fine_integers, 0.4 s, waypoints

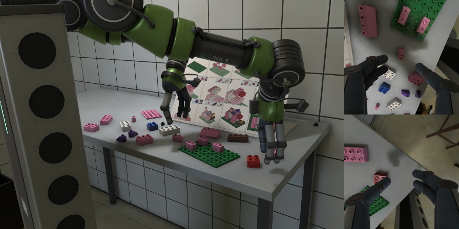R 323 -285 803, 0 0 -100, -57 -82 0, 42, tips 0 -30 146, 12 29 146, -12 29 147. L 295 39 826, 1 1 -100, -95 -32 -1, 52, tips 0 35 146, 12 -34 146, -12 -34 146. Base. Camera -265 -711 1138, 56 77 -31, 80 -60 -6
32319,-28471,80338,29978,-9396,70,4169,0,-2983,14588,1151,2860,14649,-1151,2932,14681,29487,3937,82561,-25430,18275,-7,5184,0,3495,14558,1152,-3399,14624,-1151,-3400,14624,0,0,0

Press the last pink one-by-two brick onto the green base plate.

32421,-28444,80312,29969,-9394,61,4076,0,-2999,14536,1152,2823,14651,-1152,2987,14699,29587,3928,81550,-25390,18246,-23,4776,0,3145,14558,1151,-3099,14624,-1152,-3100,14624,-55,9,-3
